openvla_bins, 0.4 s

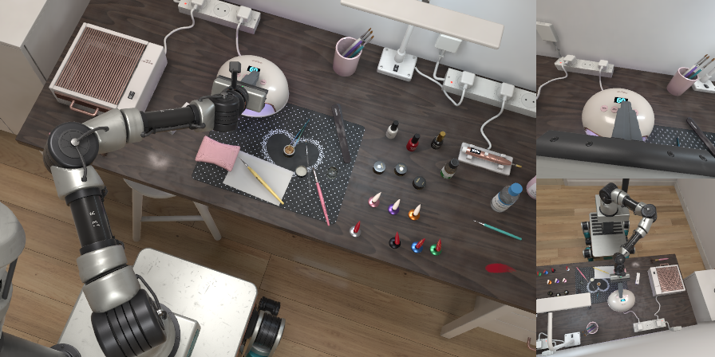R -36 -270 1639, 24 -44 86, 95 31 -10, 0. Camera 1537, 2 -36 -93

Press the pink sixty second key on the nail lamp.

128 127 125 128 128 128 1
